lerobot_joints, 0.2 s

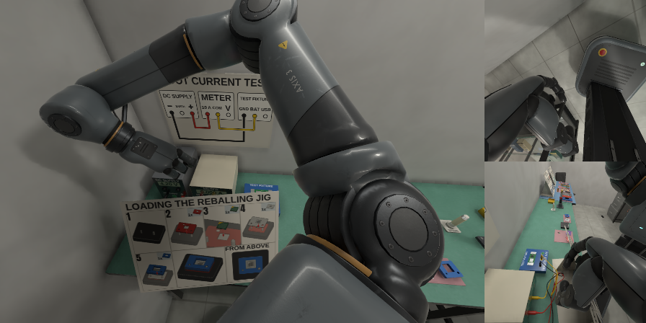R joints 116 49 -112 89 -60 109 36, 463 -160 1111, 22 -36 -91, -92 -38 -7, 11, tips 17 27 108, 26 66 109, 6 44 75, -13 40 67. L joints -40 36 -20 125 40 -100 81, 102 225 724, -66 -65 -39, 0 -52 85, 29, tips 17 -15 108, 27 -77 109, 6 -44 75, -13 -40 67. Torso joints 688. Base. Head -43 45. Camera 110 -55 1446, 52 -49 -70, -68 -73 0
{"right_j1.pos": 115.7, "right_j2.pos": 48.7, "right_j3.pos": -112.3, "right_j4.pos": 89.4, "right_j5.pos": -59.9, "right_j6.pos": 108.9, "right_j7.pos": 36.0, "right_grip.pos": 12, "right_thumb_x.pos": 16.9, "right_thumb_y.pos": 27.1, "right_thumb_z.pos": 107.8, "right_index_x.pos": 25.7, "right_index_y.pos": 65.8, "right_index_z.pos": 108.9, "right_middle_x.pos": 5.6, "right_middle_y.pos": 44.1, "right_middle_z.pos": 74.7, "right_ring_x.pos": -13.1, "right_ring_y.pos": 40.2, "right_ring_z.pos": 66.7, "left_j1.pos": -39.5, "left_j2.pos": 35.6, "left_j3.pos": -19.7, "left_j4.pos": 124.6, "left_j5.pos": 40.2, "left_j6.pos": -99.5, "left_j7.pos": 80.6, "left_grip.pos": 30, "left_thumb_x.pos": 17.4, "left_thumb_y.pos": -15.2, "left_thumb_z.pos": 108.3, "left_index_x.pos": 26.7, "left_index_y.pos": -77.0, "left_index_z.pos": 109.4, "left_middle_x.pos": 5.6, "left_middle_y.pos": -43.6, "left_middle_z.pos": 74.9, "left_ring_x.pos": -13.1, "left_ring_y.pos": -40.4, "left_ring_z.pos": 66.6, "t1.pos": 688.4, "forward.pos": 0.0, "left.pos": 0.0, "turn_left.pos": 0.0, "pan.pos": -42.9, "tilt.pos": 44.5}

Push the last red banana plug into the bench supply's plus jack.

{"done": true}
